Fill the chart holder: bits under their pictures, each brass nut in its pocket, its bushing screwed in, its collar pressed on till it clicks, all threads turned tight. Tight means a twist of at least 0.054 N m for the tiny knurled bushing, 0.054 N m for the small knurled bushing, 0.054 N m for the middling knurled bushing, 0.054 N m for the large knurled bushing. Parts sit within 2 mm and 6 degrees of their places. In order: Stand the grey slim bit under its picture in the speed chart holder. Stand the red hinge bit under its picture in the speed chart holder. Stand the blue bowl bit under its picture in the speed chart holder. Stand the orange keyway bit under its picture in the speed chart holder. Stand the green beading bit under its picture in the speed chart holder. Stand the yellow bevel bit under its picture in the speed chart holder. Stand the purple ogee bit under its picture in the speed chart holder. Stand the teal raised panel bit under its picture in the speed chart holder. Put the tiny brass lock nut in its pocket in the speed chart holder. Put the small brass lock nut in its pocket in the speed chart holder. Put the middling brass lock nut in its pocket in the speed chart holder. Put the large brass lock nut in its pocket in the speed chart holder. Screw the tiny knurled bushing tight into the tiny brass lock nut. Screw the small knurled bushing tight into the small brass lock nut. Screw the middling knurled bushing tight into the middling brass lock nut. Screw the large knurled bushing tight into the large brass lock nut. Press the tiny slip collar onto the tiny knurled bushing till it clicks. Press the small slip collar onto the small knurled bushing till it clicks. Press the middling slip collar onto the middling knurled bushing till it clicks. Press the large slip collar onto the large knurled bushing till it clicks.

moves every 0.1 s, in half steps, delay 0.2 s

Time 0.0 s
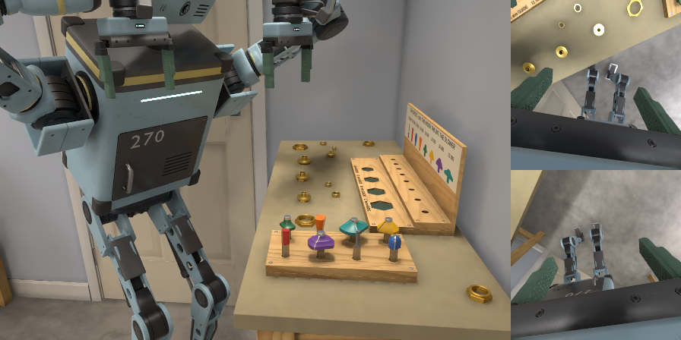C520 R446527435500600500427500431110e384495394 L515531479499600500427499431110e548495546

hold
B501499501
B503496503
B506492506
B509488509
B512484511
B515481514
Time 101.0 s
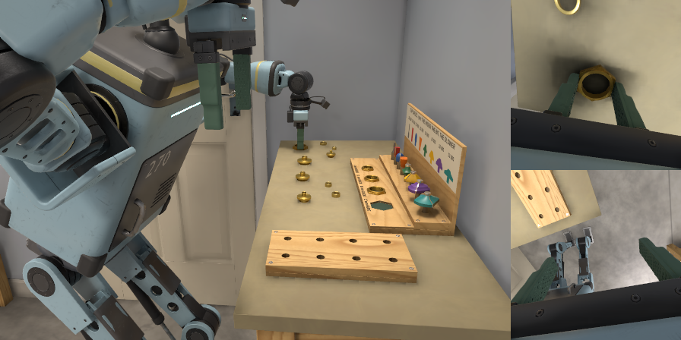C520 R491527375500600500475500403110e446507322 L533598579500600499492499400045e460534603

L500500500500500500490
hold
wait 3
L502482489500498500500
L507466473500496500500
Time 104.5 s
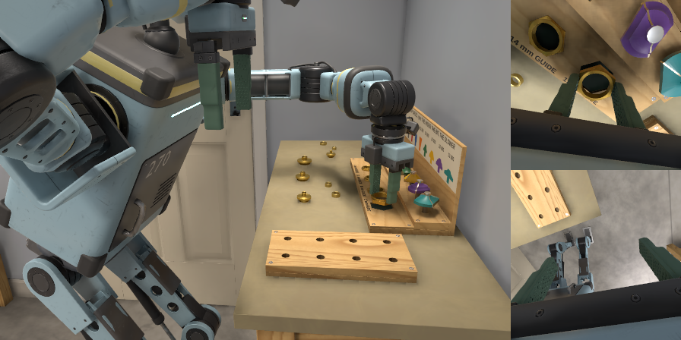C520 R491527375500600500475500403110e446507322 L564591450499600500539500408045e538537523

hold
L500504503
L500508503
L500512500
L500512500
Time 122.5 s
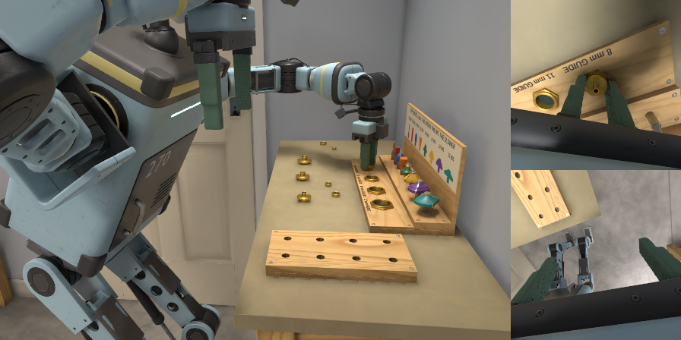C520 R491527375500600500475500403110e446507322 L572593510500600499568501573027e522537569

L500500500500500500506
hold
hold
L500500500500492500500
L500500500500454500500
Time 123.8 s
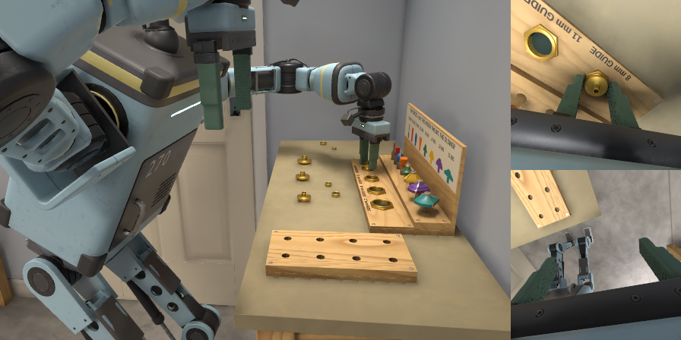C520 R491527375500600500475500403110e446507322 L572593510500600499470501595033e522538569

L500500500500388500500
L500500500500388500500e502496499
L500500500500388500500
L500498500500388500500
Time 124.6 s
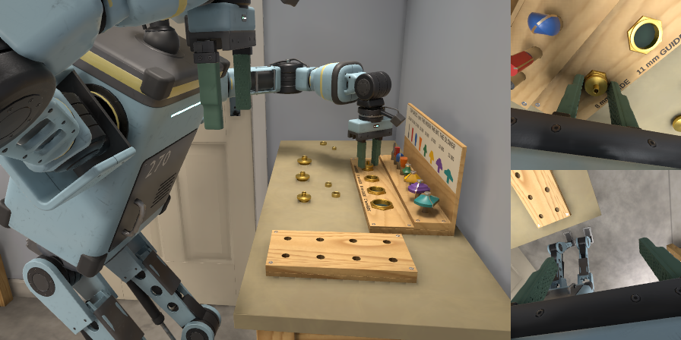C520 R491527375500600500475500403110e446507322 L572592510500600499412500452033e522538569

L500500500500388500500e500500500
L500500500500388500500
L500500500500388500500
L500500500500388500500e500498500
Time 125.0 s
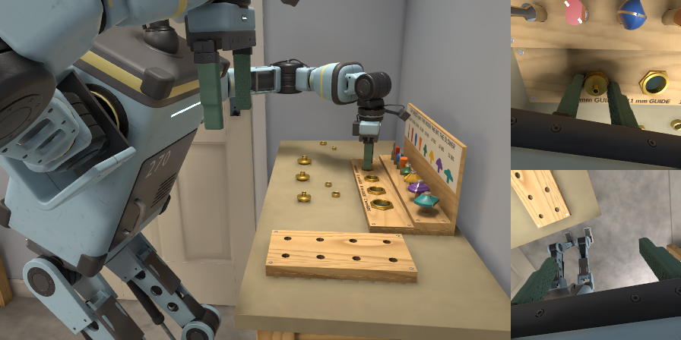C520 R491527375500600500475500403110e446507322 L572593510500600499477499403033e522538569

L500500500500388500500
L500500500500388500500
L500500500500388500500e498500501
L500500500499388498500
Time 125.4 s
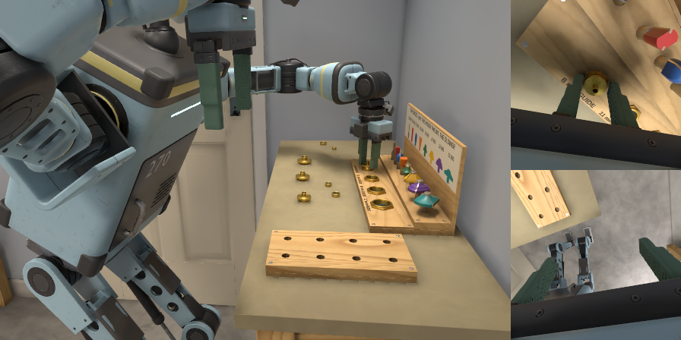C520 R491527375500600500475500403110e446507322 L572592510500600499557499418033e522538569

L500498500499388498500
L500500500500388500500e502498499
L500500500500396500500
L500500500500434500500
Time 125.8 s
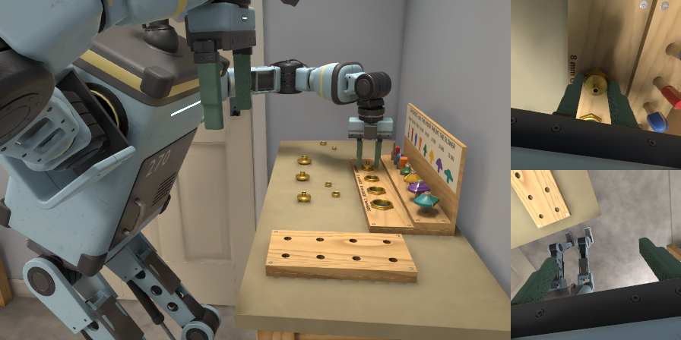C520 R491527375500600500475500403110e446507322 L572592510500600499599500486033e522538569

L500500500500476500500
hold
hold
L500500500500502500488
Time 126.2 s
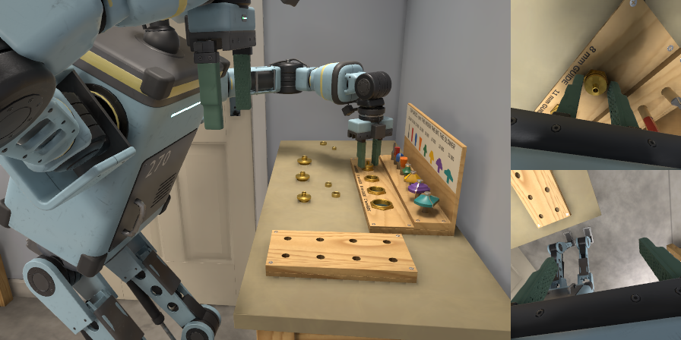C520 R491527375500600500475500403110e446507322 L572592510500600499593501536033e522538569

hold
hold
hold
L500500500500506500500
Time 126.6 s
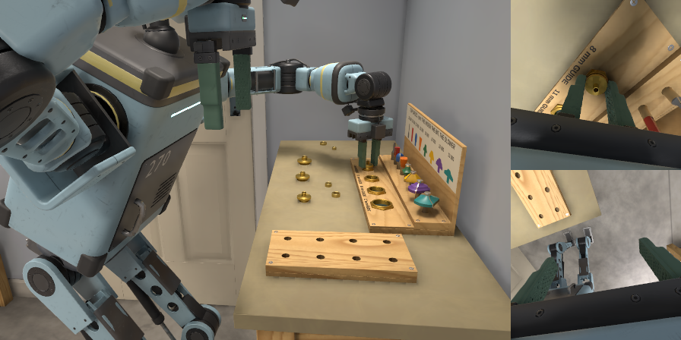C520 R491527375500600500475500403110e446507322 L572592510500600499594501535028e522538569

L500500500500546500490
L500500500500588500500
L500500500500608500500e500494500
L500500500500612500500
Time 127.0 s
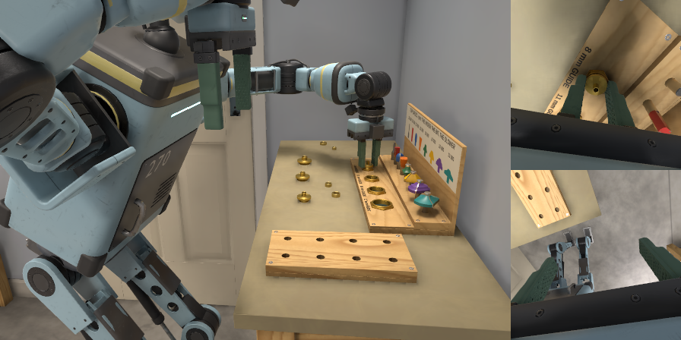C520 R491527375500600500475500403110e446507322 L572592510500600499599500513027e522538569

L500500500500612500500
L501500502500612500500
L501500502500612500500e502496499
L503500500500610500500
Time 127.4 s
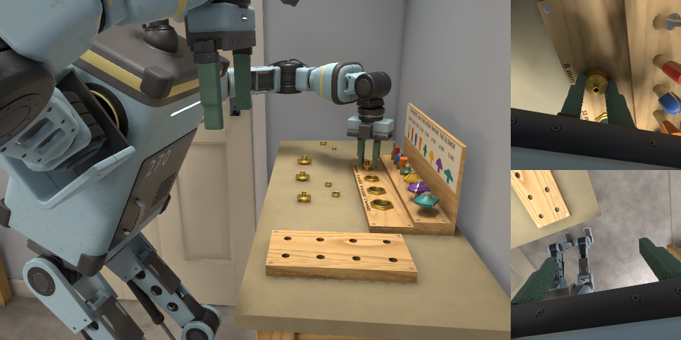C520 R491527375500600500475500403110e446507322 L572592510500600499577499436027e522538569

L502500499500612500500
L502500499500612500500
L502500499500612500500e500496500
L502500499499612498500
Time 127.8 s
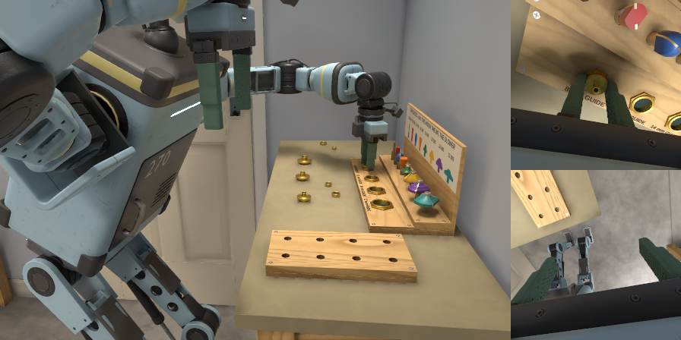C520 R491527375500600500475500403110e446507322 L572592510499600499504499400027e522538569

L502500499499612498500
L502500499500612500500e500496500
L502500499500612500500
L502500499500612500500
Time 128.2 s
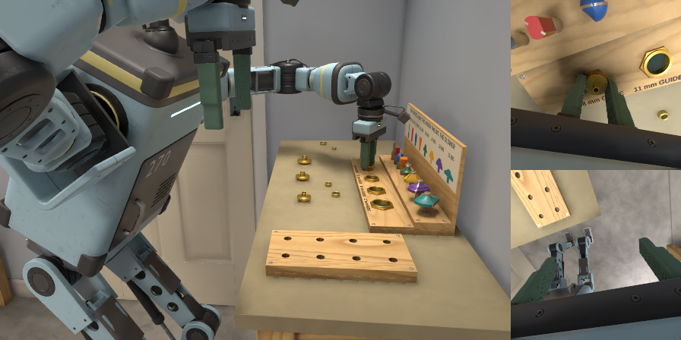C520 R491527375500600500475500403110e446507322 L572593510500600499429499430027e522538569

L502502499500612500500
L500502497500612500500e500496500
L500502497500610500500
L500502497498612501500
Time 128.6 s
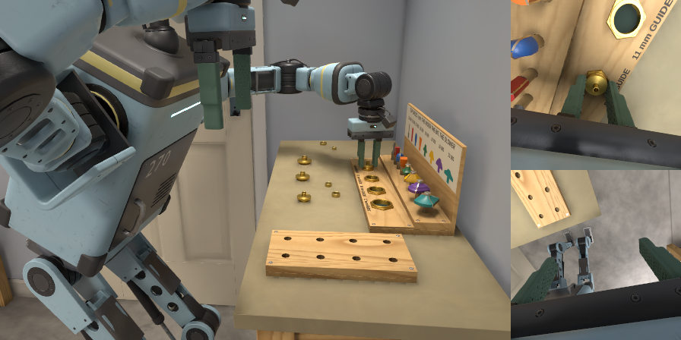C520 R491527375500600500475500403110e446507322 L572593510500600499400500505027e522538568

L500502497498612501500
L499502498500612500500e500496500
L499502498500612500500
L499502498498612501500
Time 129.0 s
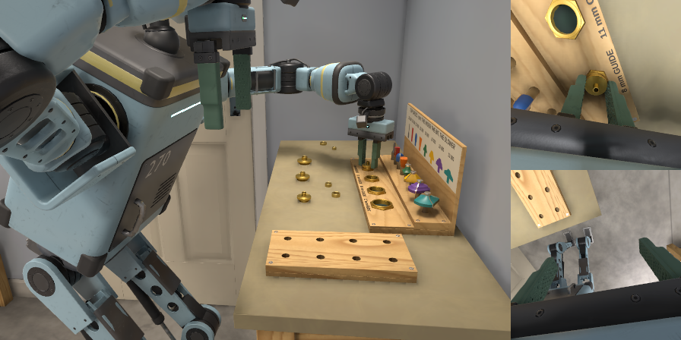C520 R491527375500600500475500403110e446507322 L572593510500600499436500577027e522538568

L500502500498612501500
L500502500500612500500e500498500
L500502500500612500500
L500502500500606500500
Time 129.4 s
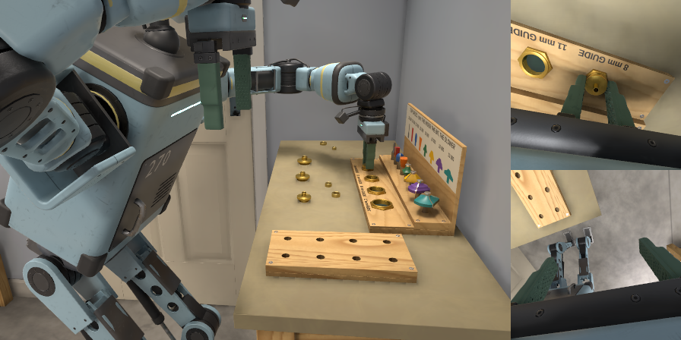C520 R491527375500600500475500403110e446507322 L572593510500600499504501600027e522538569

L500502500500566500500
L500502500500524500500
hold
hold
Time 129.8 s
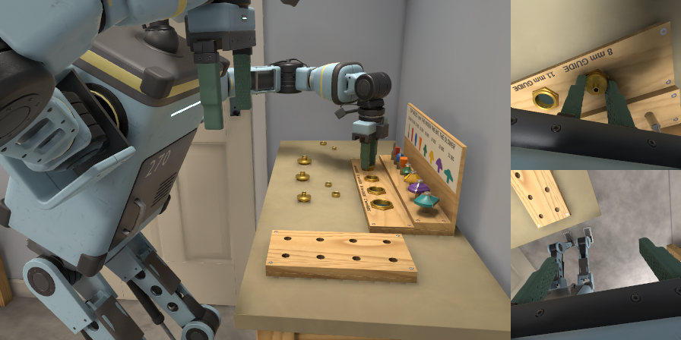C520 R491527375500600500475500403110e446507322 L572593510500600499567501574027e522538569

L500500500500500500510
L500500500500500500507
hold
L500500500
L500500500500476500500
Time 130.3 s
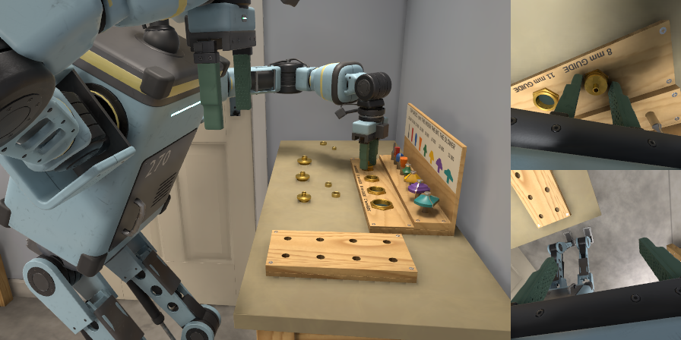C520 R491527375500600500475500403110e446507322 L572593510500600499568501573034e522538569

L500500500500432500500e500494500
L500500500500400500500
L500500500500388500500
L500500500500388500500
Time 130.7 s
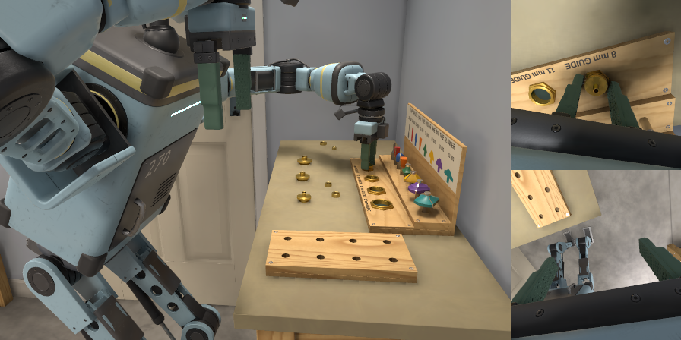C520 R491527375500600500475500403110e446507322 L572593510500600499550501587034e522538569

L500500500500388500500e502496499
L500498500500388500500
L500498500500388500500
L500500500500388500500
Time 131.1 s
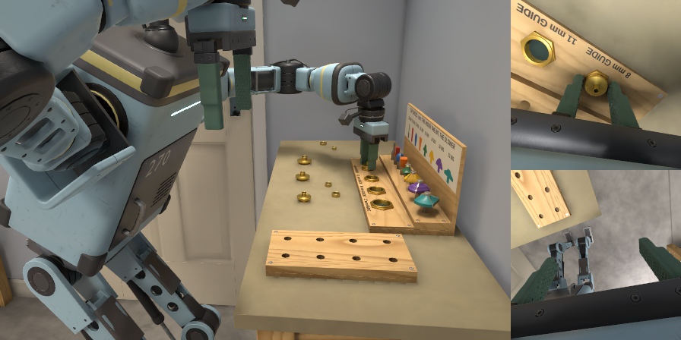C520 R491527375500600500475500403110e446507322 L572593510500600499480501598034e522538569

L500502500500388500500e500496500
L500500500500388500500
L500498500500388500500
L500500500500388500500
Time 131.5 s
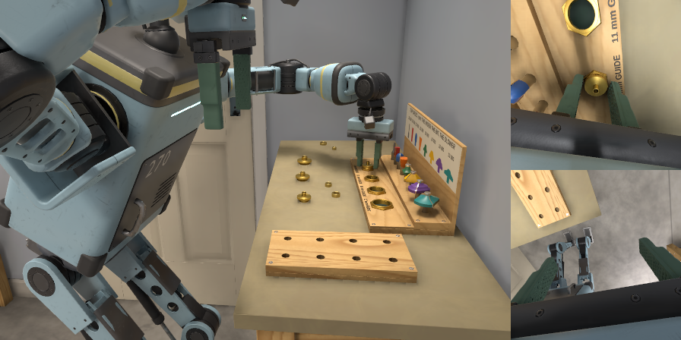C520 R491527375500600500475500403110e446507322 L572593510500600499414500551034e522538569

L500500500500388500500e502496499
L500500500500388500500
L500498500500388500500
L500498500500388500500
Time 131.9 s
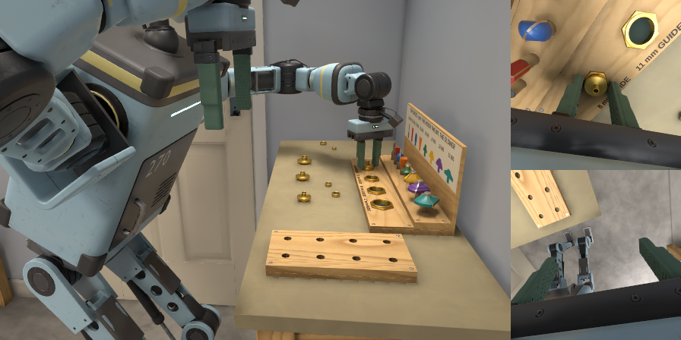C520 R491527375500600500475500403110e446507322 L572593510500600499404500471034e522538569

L500500500500388500500e500496500
L500500500500388500500
L500500500500388500500
L500500500500388500500
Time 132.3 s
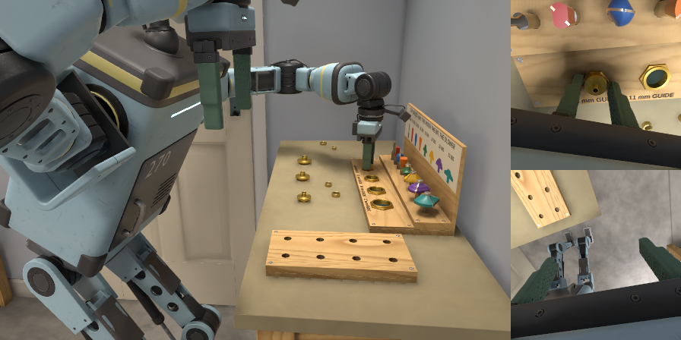C520 R491527375500600500475500403110e446507322 L572593510500600499457499410034e522538569

L500500500500388500500e500496500
L500500500500388500500
L500500500500388500500
L500500500500388500500
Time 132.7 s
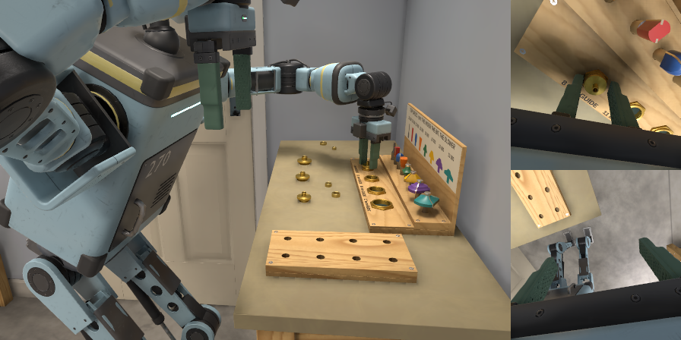C520 R491527375500600500475500403110e446507322 L572593510500600499548499412034e522538569

L500500500500388500500e500496500
L500500500500388500500
L500498500500388497500
L500500500502412499500
